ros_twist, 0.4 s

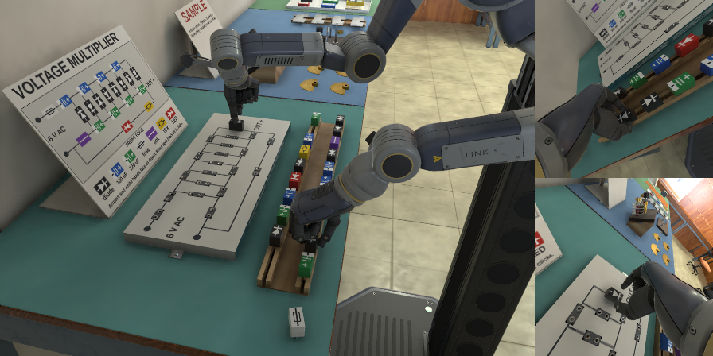R 515 -176 69, 0 -1 -100, 3 -100 1, 15, tips 15 27 124, 15 69 125, 7 45 63, -10 43 56, -22 41 51. L 261 211 38, 0 0 -100, -100 0 0, 9, tips 15 -30 124, 16 -63 126, 6 -44 74, -10 -40 66, -21 -39 60. Base. Camera 199 811 583, 19 -80 -57, -97 -23 0

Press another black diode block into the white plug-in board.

right_twist: {linear: {x: -0.140, y: 0.063, z: 0.031}, angular: {x: 0.02, y: 0.01, z: 1.13}}
right_gripper: {position: 0.021}
right_thumb: {thumb_x: 0.000, thumb_y: 0.000, thumb_z: 0.000}
right_index: {index_x: 0.000, index_y: -0.005, index_z: 0.000}
right_middle: {middle_x: 0.000, middle_y: 0.000, middle_z: 0.012}
right_ring: {ring_x: 0.000, ring_y: -0.001, ring_z: 0.007}
right_little: {little_x: -0.001, little_y: -0.002, little_z: 0.015}
left_twist: {linear: {x: 0.000, y: 0.000, z: 0.029}, angular: {x: 0.00, y: 0.00, z: 0.00}}
left_gripper: {position: 0.000}
left_thumb: {thumb_x: 0.002, thumb_y: -0.020, thumb_z: -0.007}
left_index: {index_x: 0.005, index_y: 0.020, index_z: -0.009}
left_middle: {middle_x: 0.000, middle_y: 0.000, middle_z: -0.008}
left_ring: {ring_x: 0.000, ring_y: 0.000, ring_z: -0.007}
left_little: {little_x: 0.001, little_y: 0.000, little_z: -0.009}
cmd_vel: {linear: {x: 0.000, y: 0.000}, angular: {z: 0.000}}
